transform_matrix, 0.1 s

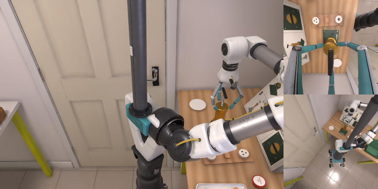R 375 -91 223, 0 0 -100, -39 92 0, 62, tips 0 -37 199, 35 14 199, -30 23 199. Base. Camera -338 -556 985, 40 65 -65, 81 -58 -7
matrix: -0.920 -0.392 0.001 0.375 -0.392 0.920 0.002 -0.091 -0.002 0.001 -1.000 0.223; gripper: 0.062; thumb: 0.000 -0.037 0.199; index: 0.035 0.014 0.199; middle: -0.030 0.023 0.199
base: 0.000 0.000 0.000

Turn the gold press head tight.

matrix: -0.919 -0.394 0.001 0.375 -0.394 0.919 0.001 -0.091 -0.001 0.001 -1.000 0.275; gripper: 0.090; thumb: 0.000 -0.054 0.199; index: 0.047 0.026 0.199; middle: -0.046 0.028 0.199
